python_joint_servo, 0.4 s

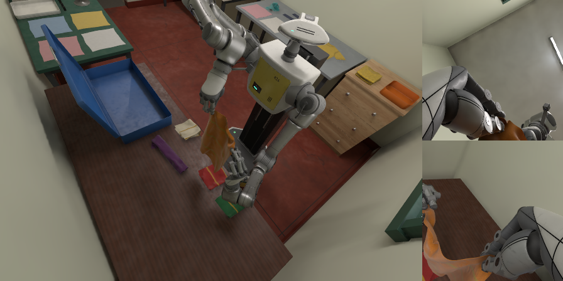R joints 122 45 -84 90 -82 68 -128, 568 63 1223, 0 1 -100, 92 40 0, 0, tips 17 44 135, 26 55 136, 7 52 135, -11 46 60. L joints 27 7 26 90 160 -73 -53, 568 233 1151, -15 -81 57, -11 -56 -82, 0, tips 17 -42 136, 26 -55 136, 7 -53 137, -11 -46 60. Torso joints 678. Base. Camera 918 416 1776, -41 -36 -84, -80 58 14
right.servo_j([2.128, 0.790, -1.473, 1.578, -1.439, 1.182, -2.239])
right.gripper.move(0.000)
right.move_thumb(0.017, 0.044, 0.135)
right.move_index(0.026, 0.055, 0.136)
right.move_middle(0.007, 0.052, 0.135)
right.move_ring(-0.011, 0.046, 0.060)
left.servo_j([0.476, 0.127, 0.450, 1.566, 2.792, -1.281, -0.927])
left.gripper.move(0.000)
left.move_thumb(0.017, -0.042, 0.136)
left.move_index(0.026, -0.055, 0.136)
left.move_middle(0.007, -0.053, 0.137)
left.move_ring(-0.011, -0.046, 0.060)
torso.move(0.678)
base.move(0.000, 0.000, 0.000)

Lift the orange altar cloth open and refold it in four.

right.servo_j([2.113, 0.797, -1.492, 1.602, -1.504, 1.142, -2.195])
right.move_thumb(0.019, 0.060, 0.129)
right.move_index(0.023, 0.045, 0.133)
right.move_middle(0.006, 0.045, 0.132)
left.servo_j([0.448, 0.211, 0.409, 1.622, 2.698, -1.152, -0.859])
left.move_thumb(0.019, -0.061, 0.130)
left.move_index(0.023, -0.045, 0.132)
left.move_middle(0.006, -0.045, 0.132)
